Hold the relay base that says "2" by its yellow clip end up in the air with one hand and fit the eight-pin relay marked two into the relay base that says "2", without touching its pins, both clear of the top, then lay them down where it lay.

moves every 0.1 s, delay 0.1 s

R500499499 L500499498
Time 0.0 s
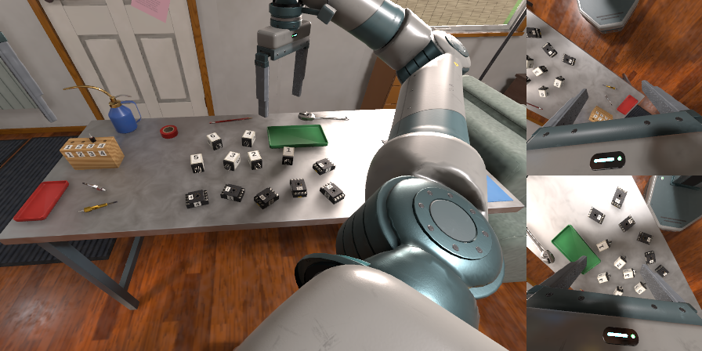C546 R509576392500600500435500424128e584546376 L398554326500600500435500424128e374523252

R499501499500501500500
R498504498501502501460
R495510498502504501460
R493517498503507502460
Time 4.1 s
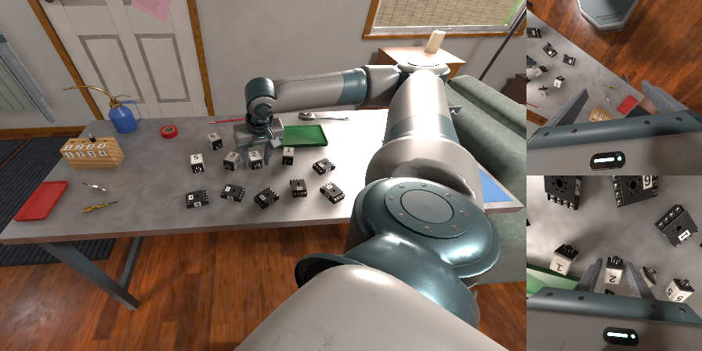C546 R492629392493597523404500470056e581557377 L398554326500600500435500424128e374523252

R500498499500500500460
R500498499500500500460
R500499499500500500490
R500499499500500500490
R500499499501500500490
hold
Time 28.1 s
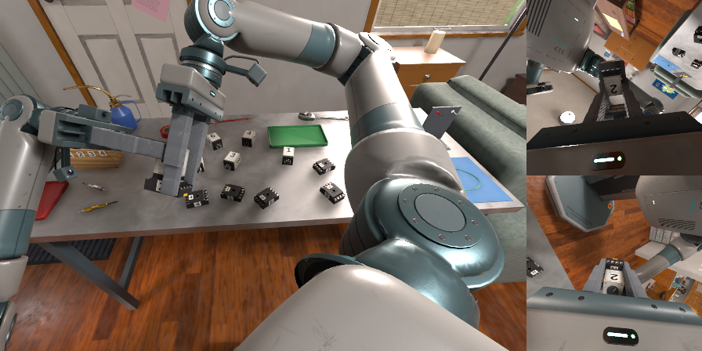C546 R464572314478573436484432428039e554548386 L463560325597505474516567572034e395596267

L499503495502502502500
L499503494501502502500
hold
L499503495
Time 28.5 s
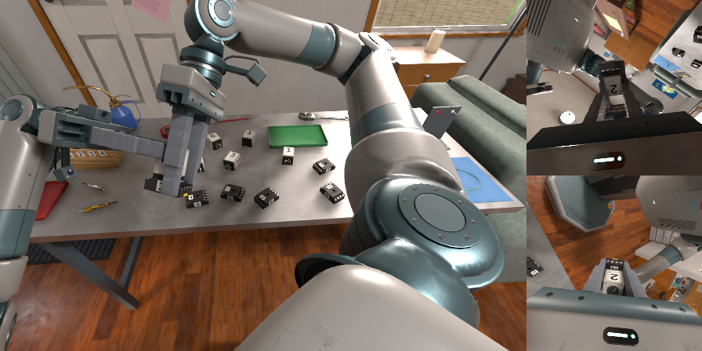C546 R464572314478574436484433428039e554548386 L463560325597505474516567573034e395596267

L500500498
L501496501
L502494503
L503493504500501501500
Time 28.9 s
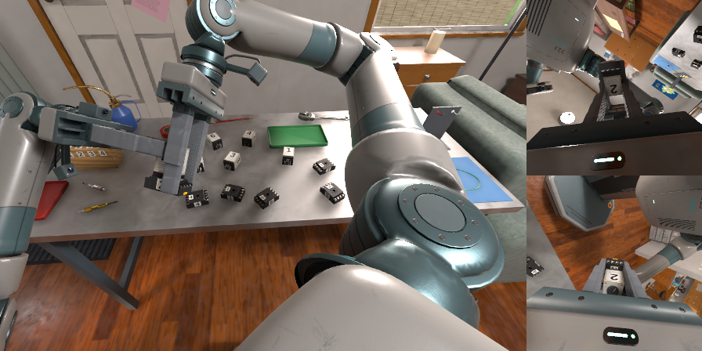C546 R464571314477574436484433428039e554548386 L463560326596506474516567572034e396595267

L502494503500500500500
hold
hold
hold
L500499498
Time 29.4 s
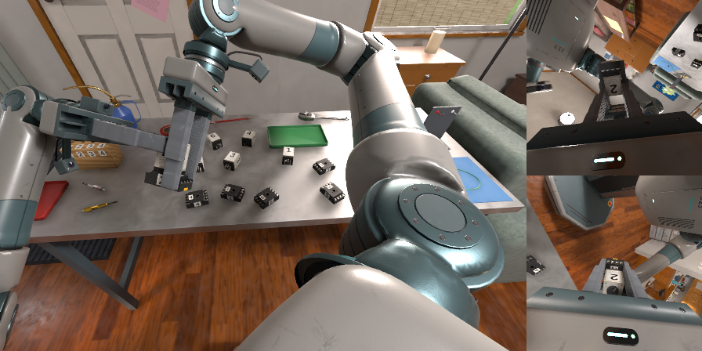C546 R464570315476573436484432428039e555548386 L463559327596506473516567572034e396593269

L500500497500499499517
hold
L499500497
hold
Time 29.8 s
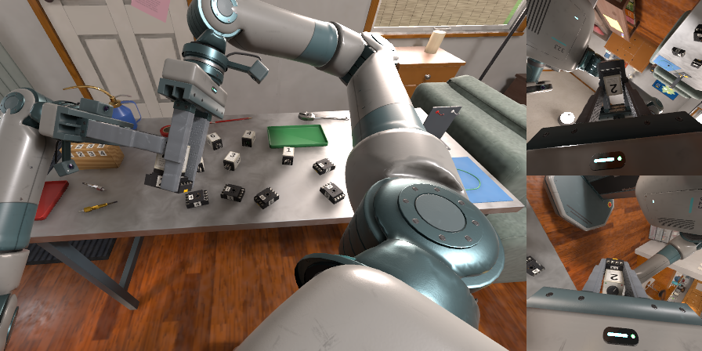C546 R464571315476573436484432428039e555548386 L463559326596506474516567572051e396594268

hold
hold
L496498501
L491496503
L482493508
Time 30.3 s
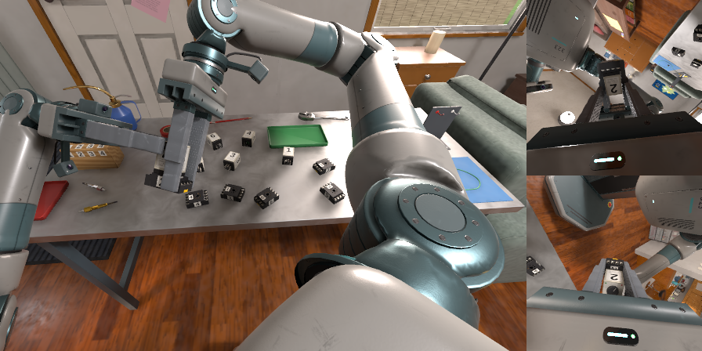C546 R464571315476573436484432428039e555548386 L462559327596505474516567572051e396594268

L475491511
R502500500501501500500 L473491510500499501500
R504502502501503499500 L476492506499498502500
R509506506502505497500 L481493498498496503500
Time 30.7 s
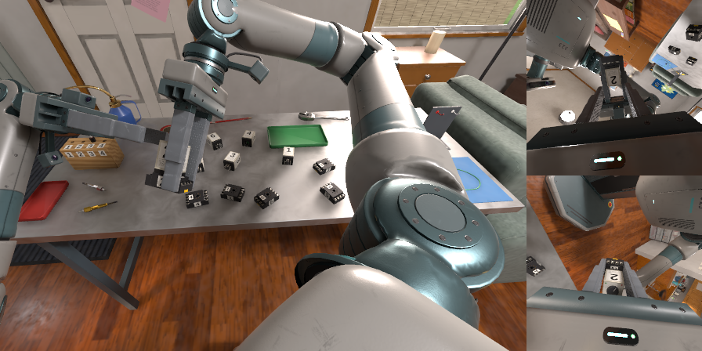C546 R464571315476574437483433428039e555548386 L454557330596506474515567572051e395588270

R514511510503508496500 L484494490496494505500e479495485
R520516515505511494500 L482494483494491507500
R524520518506514492500 L480494478492489509500
R528524522507516491500 L476493474491487511500
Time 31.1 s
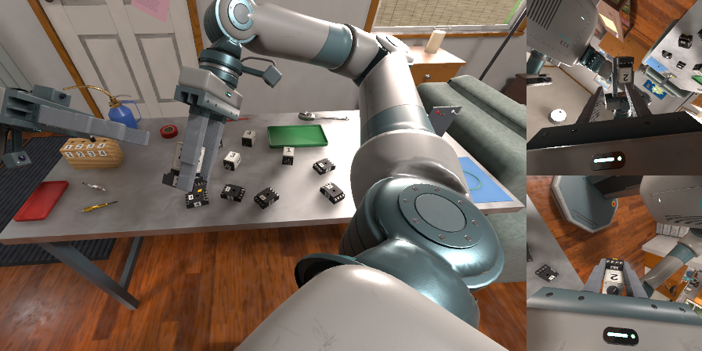C546 R469576319474577442472437428039e562549384 L447555327598511482505572569051e388586266

R531527524508518490500 L473493471490486512500
R534528526508519489500 L472493470489486513500
R535528527508519489500 L473493471489486512500
R535528527508519489500 L476493474491488511500
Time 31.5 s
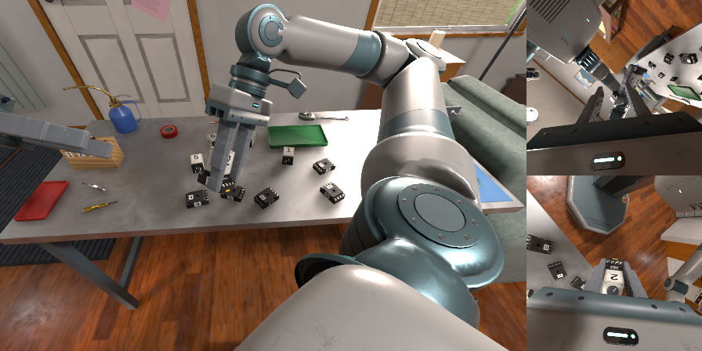C546 R480585329472585455450447432039e576550380 L438553318597524496483579559051e375584252

R535528527508519489500 L480495478492490509500
R535528527508519489500 L485496483494492507500
R535528527508519489500 L489497487496494504500e487489483
R535528527509519489500 L494498492498497502500
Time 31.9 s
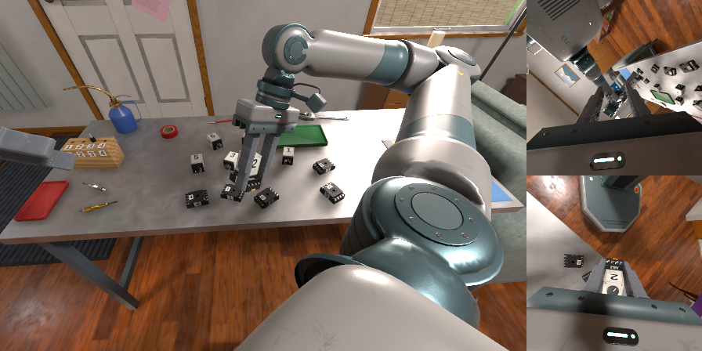C546 R492596339475592469429461442039e590551373 L432551311594534505467581548051e366580241

R536527527509520489500 L497498495499499501500
R536527526509520489500
R536527526508519489500
R537527526508519489500
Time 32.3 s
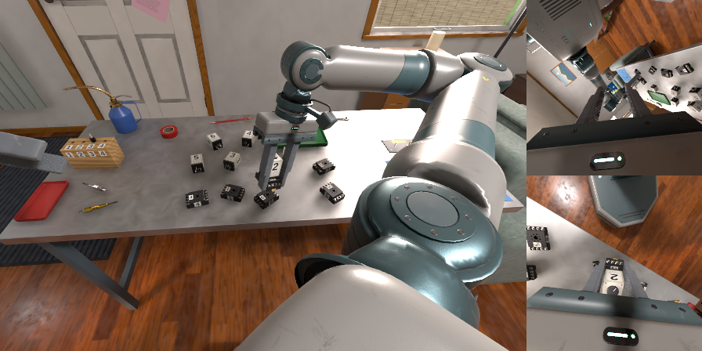C546 R504606348482597484413476458039e600551366 L430551310593536507465582546051e363578238

R536527526508519490500
R534525524508518490500e515501488
R532523522508516491500e511502490
R526519518507514492500e508503494
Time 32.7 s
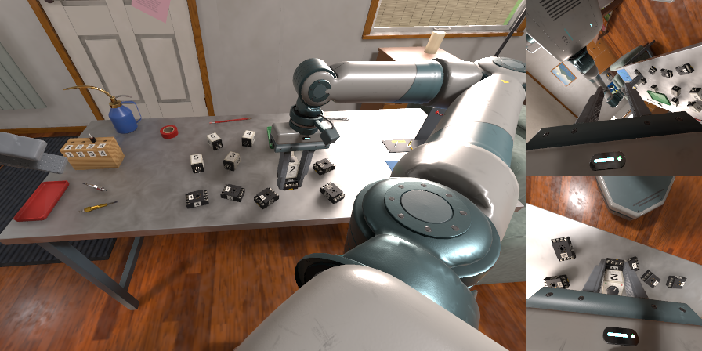C546 R516616358491600495403490477039e607551360 L430551310593536506465582546051e363578238

R521517514505511494500
R515518509504508496500
R510519505502505497500
R505519502
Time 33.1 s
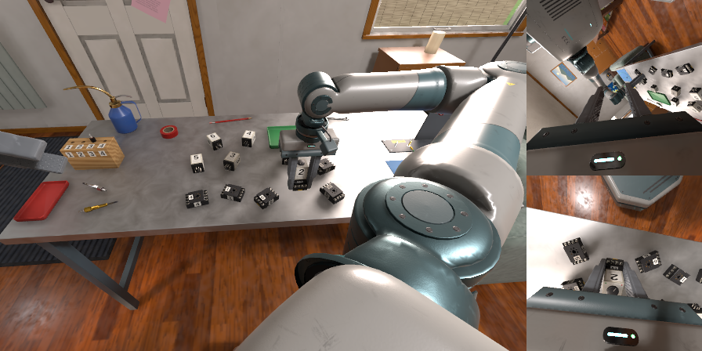C546 R523623363498600502401498489039e609552357 L430551310593536506465582546051e363578238

R502516500
R500513499
R500509499
R500505499
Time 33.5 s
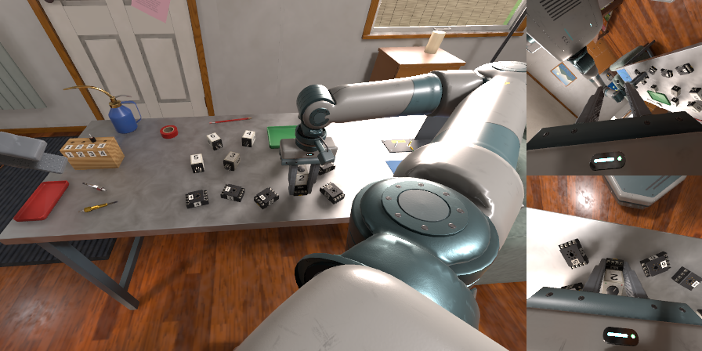C546 R524629363499600502400499491039e609552358 L430551310593536506465582546051e363578238

R500502499
hold
R500500499501500500523
hold
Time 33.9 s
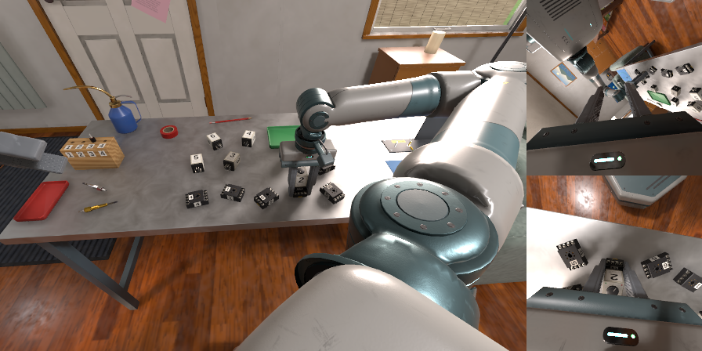C546 R524630363499600502400499491039e609552358 L430551310593536506465582546051e363578238

R500499499
R500499499500500500500
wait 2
R500495499
R500489499
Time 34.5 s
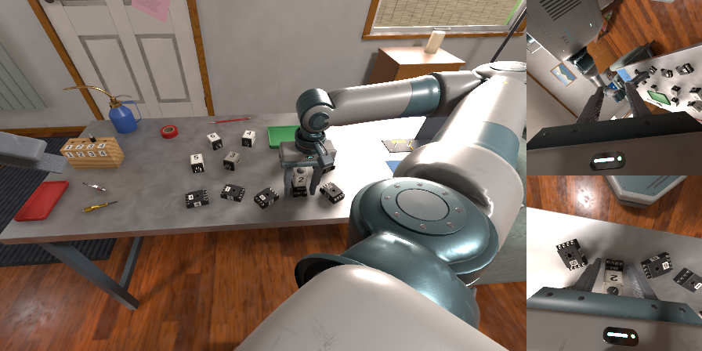C546 R524630363499600502400499491062e609552358 L430551310593536506465582546051e363578238

R500480499
R500471498
R501461498
R500452499
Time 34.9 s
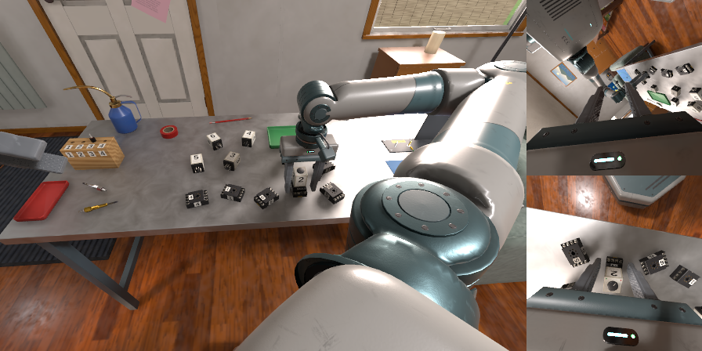C546 R524625363499600502400499491062e609551357 L430551310593536506465582546051e363578238

R501447499
R500446499
R500452498
R500459498
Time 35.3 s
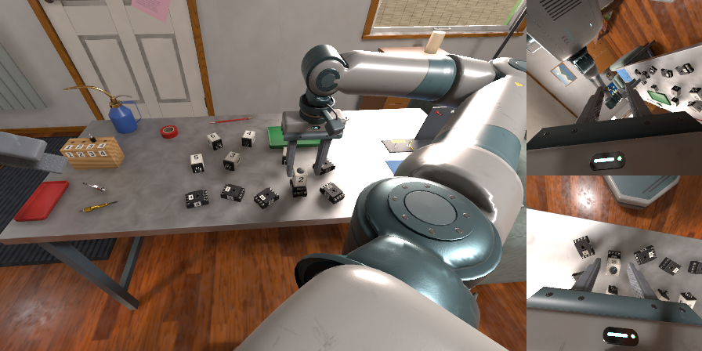C546 R524608363499600503400499491062e609550357 L430551310593536506465582546051e363578238

R501470498
R500480498
R500489499
hold
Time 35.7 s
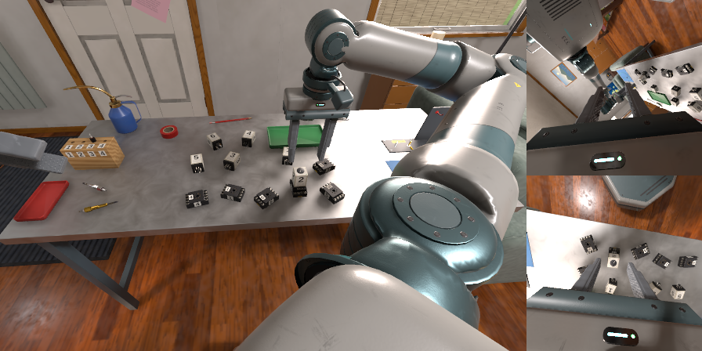C546 R524596363499600503400499491062e607550359 L430551310593536506465582546051e363578238

hold
hold
hold
hold
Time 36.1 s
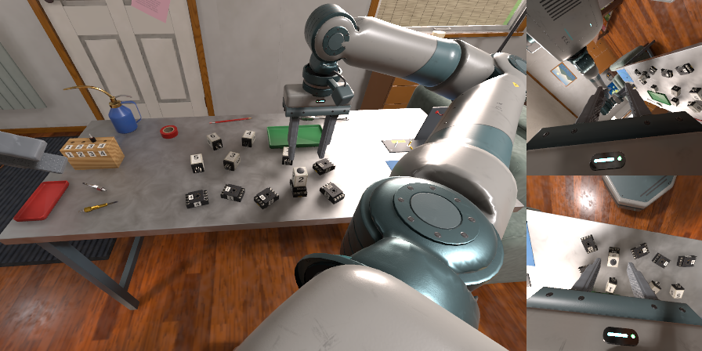C546 R524595363499600502400499491062e607550360 L430551310593536506465582546051e363578238

hold
hold
hold
hold
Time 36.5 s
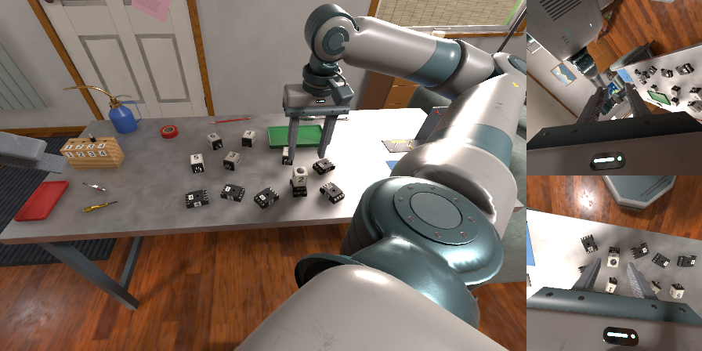C546 R524595363499600502400499491062e607550360 L430551310593536506465582546051e363578238

hold
hold
hold
hold
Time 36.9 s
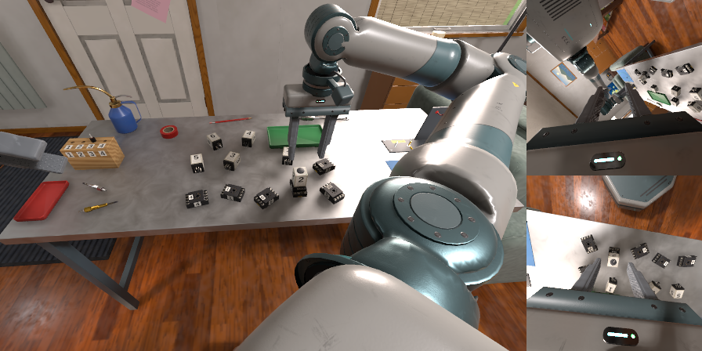C546 R524595363499600502400499491062e607550360 L430551310593536506465582546051e363578238

done
